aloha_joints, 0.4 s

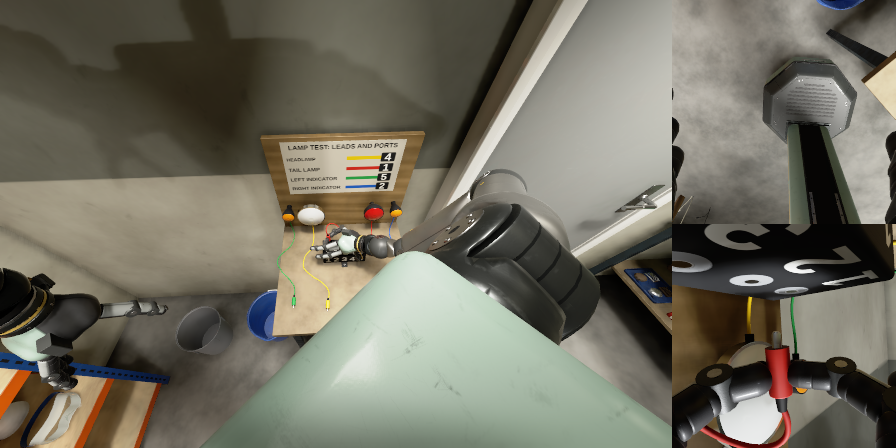R joints 21 70 -88 97 39 -6 -26, 493 -371 914, 86 25 -44, -28 96 -1, 7, tips 0 -16 128, 23 77 145, 0 9 131, -23 76 145. L joints 119 39 -114 121 -74 16 -100, 451 179 1184, 0 0 -100, 0 -100 0, 126, tips 0 76 145, 23 -74 147, 0 -74 147, -23 -74 147. Torso joints 914. Base. Head -43 52. Camera 109 -53 1634, 45 -43 -79, -69 -73 0
[2.075, 0.682, -1.989, 2.119, -1.295, 0.283, -1.746, 1.00, 0.000, 0.076, 0.145, 0.023, -0.074, 0.147, 0.000, -0.074, 0.147, -0.023, -0.074, 0.147, 0.361, 1.230, -1.543, 1.698, 0.688, -0.106, -0.448, 0.06, 0.000, -0.016, 0.128, 0.023, 0.077, 0.145, 0.000, 0.009, 0.131, -0.023, 0.076, 0.145, 0.914, 0.000, 0.000, 0.000, -0.758, 0.902]

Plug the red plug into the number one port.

[2.075, 0.682, -1.990, 2.119, -1.295, 0.282, -1.746, 1.00, 0.000, 0.076, 0.145, 0.023, -0.074, 0.147, 0.000, -0.074, 0.147, -0.023, -0.074, 0.147, 0.290, 1.120, -1.544, 1.557, 0.846, -0.004, -0.437, 0.00, 0.000, -0.007, 0.124, 0.023, 0.077, 0.145, 0.000, -0.005, 0.122, -0.023, 0.076, 0.146, 0.914, 0.000, 0.000, 0.000, -0.757, 0.902]
